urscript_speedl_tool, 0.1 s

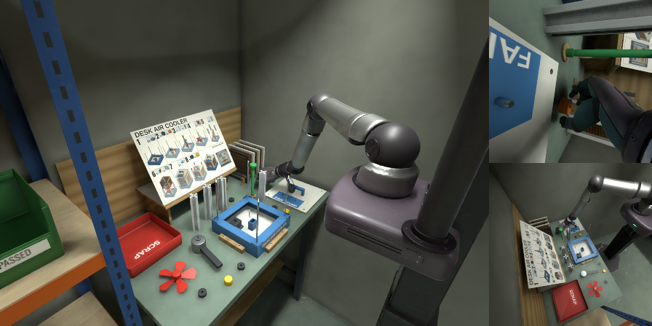R 105 713 1176, -14 70 70, -98 0 -19, 30, tips 15 15 124, 15 78 126, 6 44 74, -10 40 66, -21 39 59. Base. Camera 735, 0 46 89, 100 -1 0

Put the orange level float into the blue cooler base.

speedl(in_tool([0.007, 0.003, -0.008, 0.00, 0.00, 0.00]), a=5)
rq_move(174)
set_thumb([0.000, 0.000, 0.000])
set_index([0.000, 0.000, 0.000])
set_middle([0.000, 0.000, 0.000])
set_ring([0.000, 0.000, 0.000])
set_little([0.000, 0.000, 0.000])
set_base([0.000, 0.000, 0.00])
